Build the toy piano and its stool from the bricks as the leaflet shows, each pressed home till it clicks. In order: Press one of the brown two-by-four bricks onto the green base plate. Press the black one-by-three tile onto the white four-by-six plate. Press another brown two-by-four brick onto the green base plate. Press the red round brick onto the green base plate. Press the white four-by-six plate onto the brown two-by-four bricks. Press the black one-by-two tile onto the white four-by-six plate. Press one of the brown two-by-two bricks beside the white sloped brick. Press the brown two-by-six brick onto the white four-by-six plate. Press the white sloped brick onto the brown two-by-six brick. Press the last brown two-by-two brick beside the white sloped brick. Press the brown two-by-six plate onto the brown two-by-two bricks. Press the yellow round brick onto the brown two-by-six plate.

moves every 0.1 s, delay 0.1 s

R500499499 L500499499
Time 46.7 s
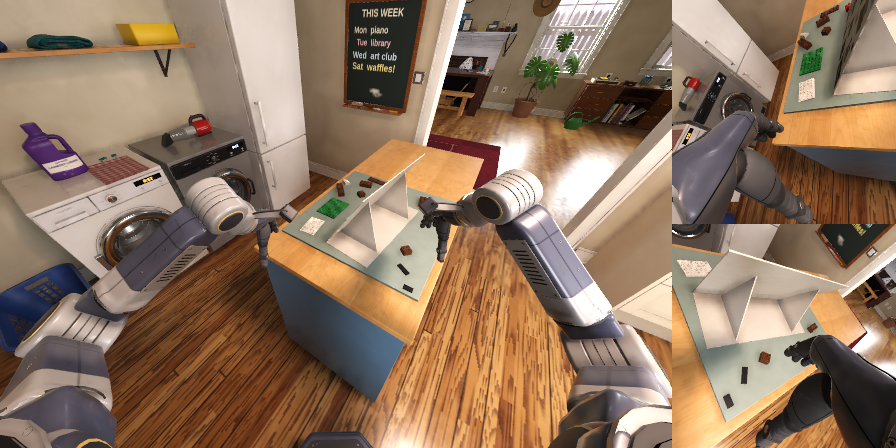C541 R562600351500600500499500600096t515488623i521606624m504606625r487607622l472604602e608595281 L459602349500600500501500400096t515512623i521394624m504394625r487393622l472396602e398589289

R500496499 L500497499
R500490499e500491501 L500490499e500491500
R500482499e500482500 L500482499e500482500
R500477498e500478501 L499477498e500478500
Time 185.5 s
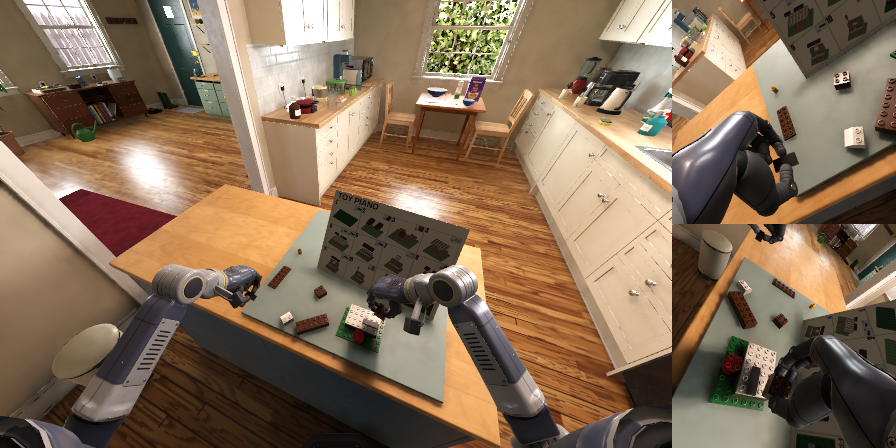C541 R537642326500600500424500565025t515527624i524566626m506567625r490543556l478542551e587628250 L444645338502600499463499407004t518468607i518441609m506456567r490458559l479460554e404621248

R548493492500512500500 L549505494499498497500
R550493492500513500500e500501478 L552506494499499497500e516509513
R550493492500513500500 L552507494499499496500e516507514
R550493492500512499500 L551507495499498496500
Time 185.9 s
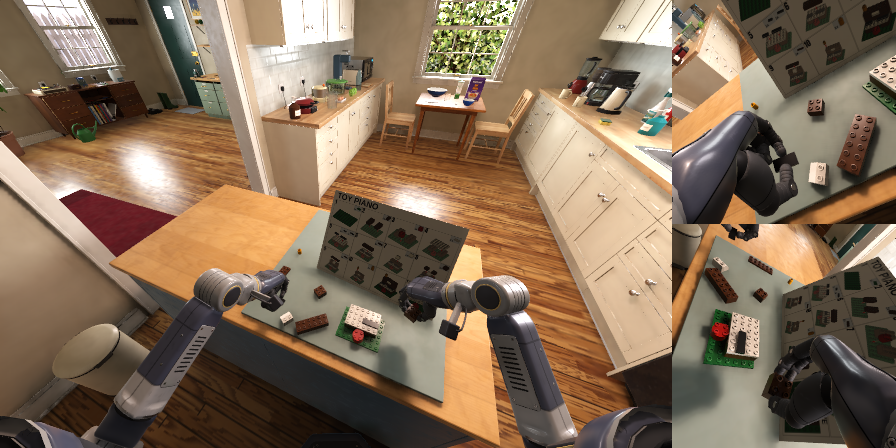C541 R558639323499600501438499578025t515527624i524566626m506567625r490543556l478542551e585629240 L466648336507600497465500406004t518468607i518441609m506456567r490458559l479460554e411625253

R550493492499512499500 L550506495499498496500
R550493492499513500500 L550506494499499496500
R550493492500513500500 L551507494500499496500
R549492492500512500500 L551507495500498496500e518501521
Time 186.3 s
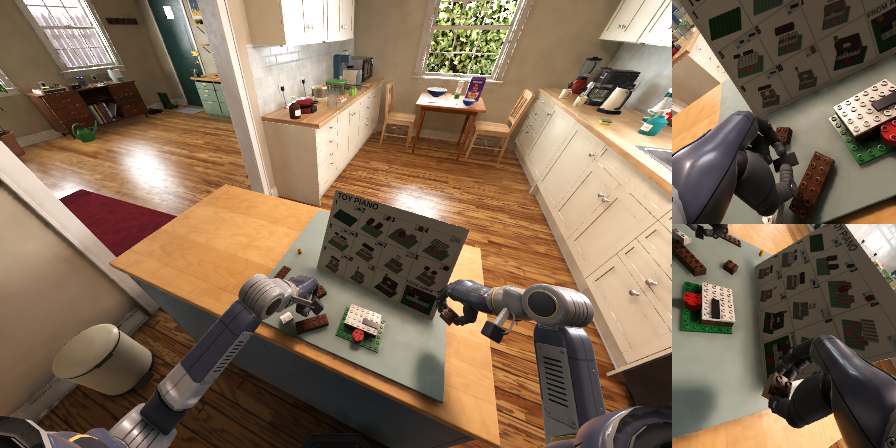C541 R580636320500600500454500589025t515527624i524566626m506567625r490543556l478542551e587628235 L489651333513599495467500406004t518468607i518441609m506456567r490458559l479460554e420628260

R547492492500512500500e505497499 L550506495499498496500t500498498i501505497e517498524
R538494494500510499500e502499502 L546507495499498496500t500497498m500500499r500500499e518498522
R526496496500507499500e502499503 L540509495500499497500i501506497m500500498l500499499
R514497497e502500503 L525514497t500496497r500499498
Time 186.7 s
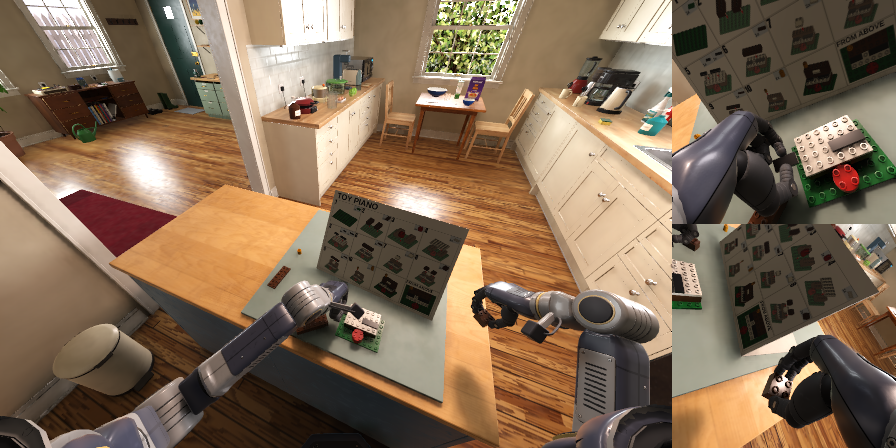C541 R597634318500600500468500595025t515527624i524566626m506567625r490543556l478542551e588627235 L510655331518598494469500405004t518468607i519441609m506456566r490458559l478459553e427627270

R503498498500501500500 L510517498500500499500t500495497i501507496m500499498r500499498l500499498
R498499499 L502511498i501508496m500499498r500499498
Lt500497498i501506497
R499500499500500499500 L498500499t500498498i501504498l501500500
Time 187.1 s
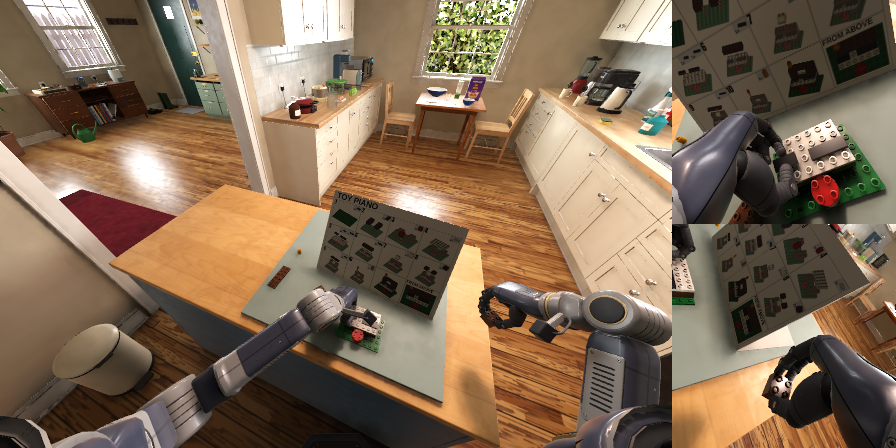C541 R598634317500600500469500595025t515527624i524566626m506567625r490543556l478542551e588627235 L513659331518598494470500405004t518467607i518441609m506455564r490457557l478458551e429628269

Lm500501502r500501501l501501501
R499499499 Lt499498498r500501502l501501502
hold
hold
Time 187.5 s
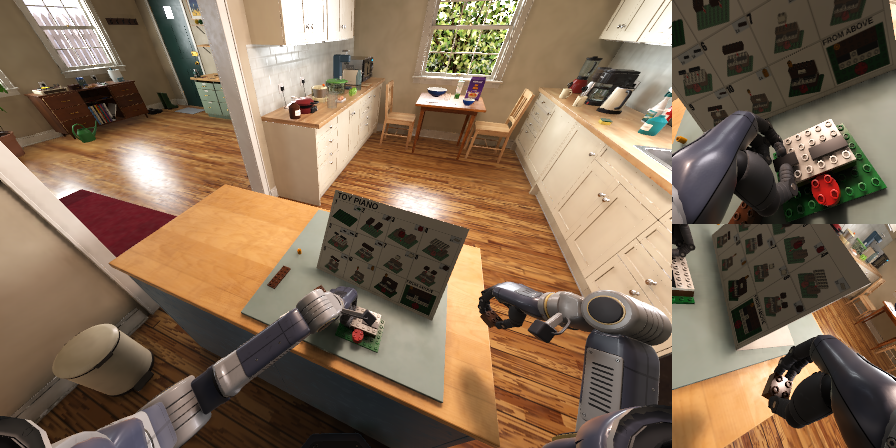C541 R598634317500600500469500595025t515527624i524566626m506567625r490543556l478542551e588627235 L513659331518598494469500405004t518467607i519441609m506456565r490458558l479459553e429628269

R498499499
R497499500t505541481i496476491 L498499499
hold
R498499499 L498500499
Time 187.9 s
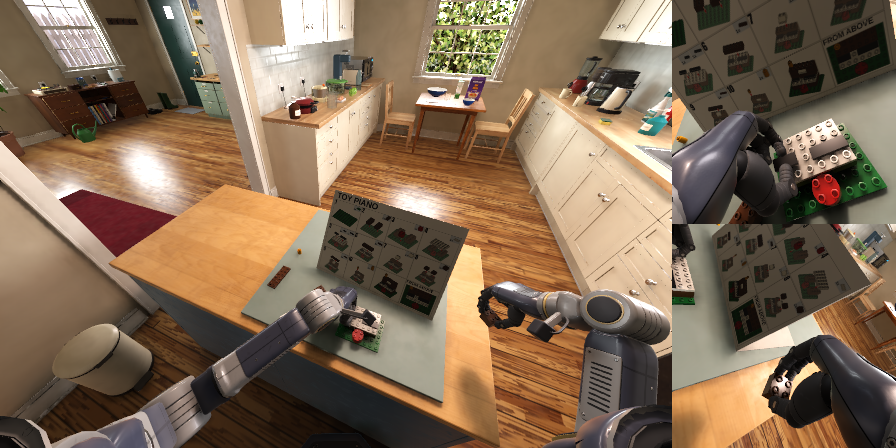C541 R598634318500600500469500595025t515527624i523567626m505567625r490543556l478542551e588627235 L512659331518598494469500405004t517467606i519441609m506456566r490458559l479459553e429628269

hold
hold
L500501499500499499500
L501503499
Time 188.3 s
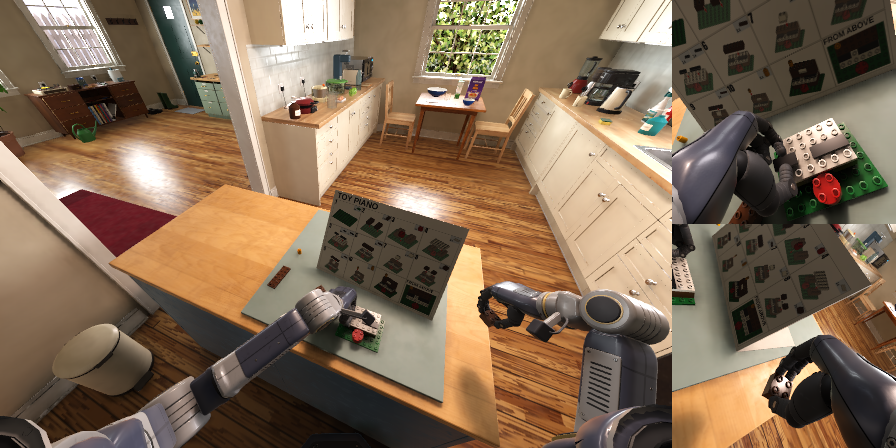C541 R598634318500600500469500595025t515527624i522567626m505567625r490543556l478542551e588627235 L512660331519598494470500405004t517467606i519441609m506456566r490458559l479459553e429628268

L500503499
L500502499
L499503499
L499503499t500499499i500506497m500500501r500500501
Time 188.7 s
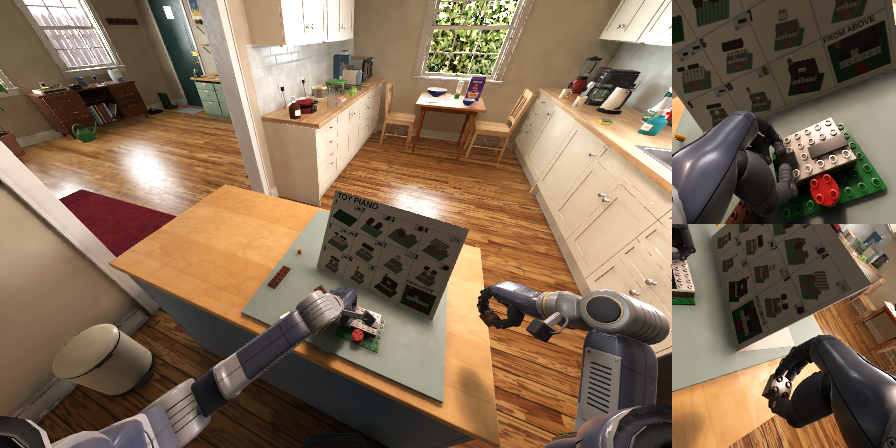C541 R598634318500600500469500595025t515527624i522567626m505567625r490543556l478542551e588627235 L513661331520598494470500405003t517467606i519441609m506456566r490458559l479459553e429629268

L499503499t501498499
Li501508496m500500499r500500499l500500499
Lt500497499m500499498r499499498l500499499
Ll500499498
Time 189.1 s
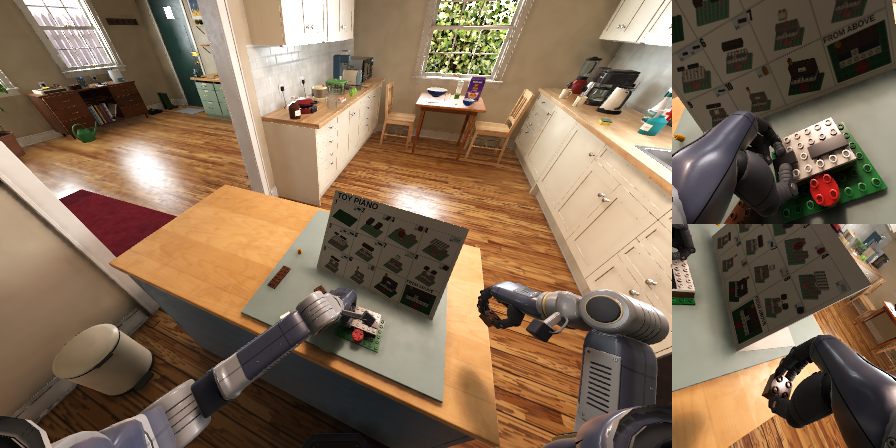C541 R598634318500600500469500595025t515527624i522567626m505567625r490543556l478542551e588627236 L513661331520598494470500405004t518467606i518441609m506456566r490458559l479459553e429629268

Lt500494497i502511494
Rt504541481m500480492 L500501498500503500500t501486493i504517489l500501500
L500500498500505500500t502479488i505524483
Lm500500499r500500499l501500500
Lt502478487i506524482l500499499
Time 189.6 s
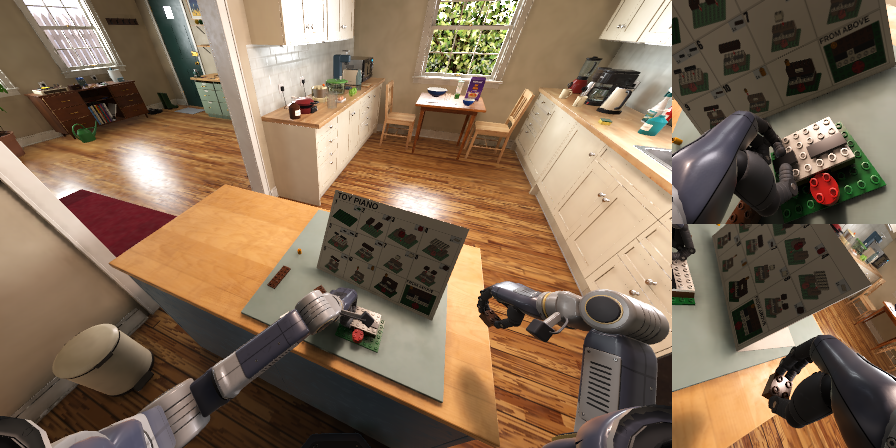C541 R598634318500600500469500595025t515527624i523567626m506567625r490543556l478542551e588627235 L513661331519598493466500406004t518467606i518441609m506455564r489457557l478459552e429628268

L499502499
L499502499t502479487i505522482m500500499
L499501499t501483490i504519486r500499499
L499500499t501486492i503516489
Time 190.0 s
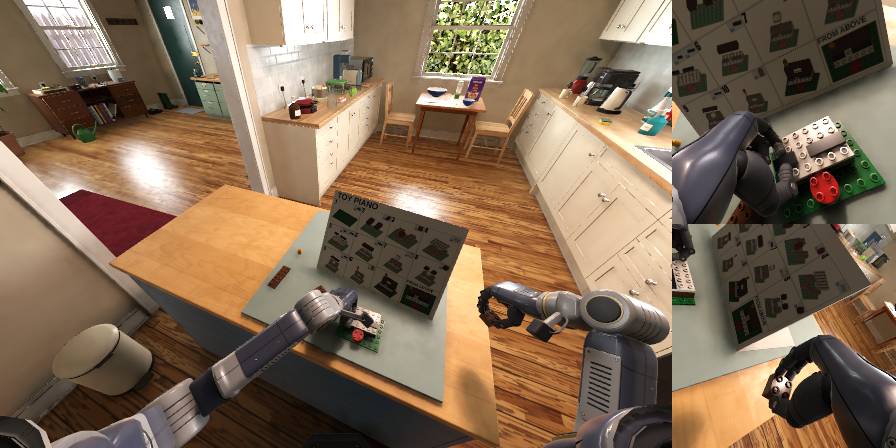C541 R598634318500600500469500595025t515527624i523567626m506567625r490543556l478542551e588627236 L513661331519598493466500406004t518467607i518441609m506455563r490457556l478458551e429628268

Lt500495498i501506497r500500499
Lt500501500i499499500m500500501r500501500
Lt500503500i499498500
Lt500504502i499496500
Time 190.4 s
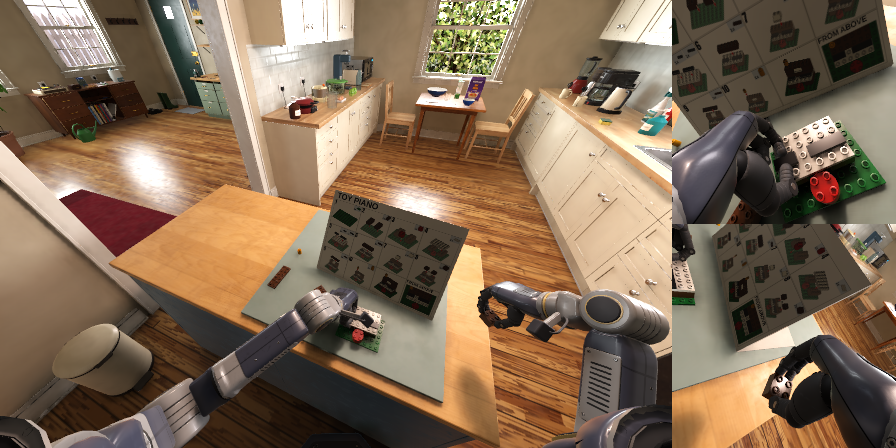C541 R598634318500600500469500595025t515527624i523567626m506567625r490543556l478542551e588627235 L513661331519598493466500406005t518468607i518441609m506455563r490457556l478458551e429628268

Lt500505501i500495500
Lt500503499i499492499m500501505r500501502l501501504
Lt500501499i499493499m500500506r500502506l500501503
Lm500500506r500501505l501502506
